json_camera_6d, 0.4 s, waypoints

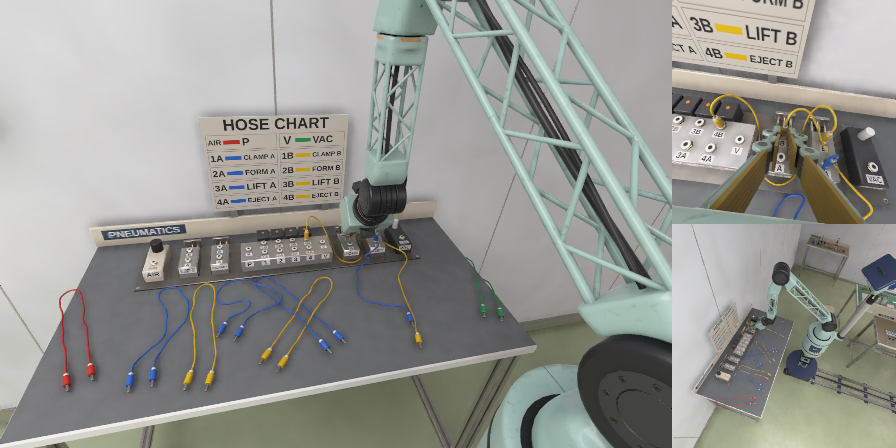R 40 22 1114, -19 25 95, 97 -9 21, 12. Base. Camera 721, 5 -83 -56
{"arm": {"position": [0.040, 0.022, 1.114], "rotation": [-0.136, -0.965, 0.225, 0.973, -0.088, 0.212], "gripper": 0.012}, "base": [0.000, 0.000, 0.000]}

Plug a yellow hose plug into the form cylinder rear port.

{"arm": {"position": [0.040, 0.025, 1.116], "rotation": [-0.140, -0.961, 0.238, 0.973, -0.089, 0.212], "gripper": 0.000}, "base": [0.000, 0.000, 0.000]}
